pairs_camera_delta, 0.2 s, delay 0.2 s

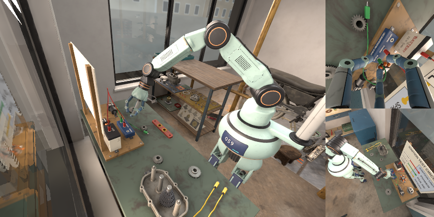R -172 22 855, -44 87 21, -65 -15 -74, 36, tips 0 -26 147, 23 13 147, -22 13 146. Base. Camera 613, 9 -83 -55

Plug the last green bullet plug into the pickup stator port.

position x=+65 y=+23 z=-28 rotation rx=+15.8 ry=-5.9 rz=-20.3 grip=+1 thumb thumb_x=+0 thumb_y=+0 thumb_z=+0 index index_x=+0 index_y=+0 index_z=+0 middle middle_x=+0 middle_y=+0 middle_z=+0
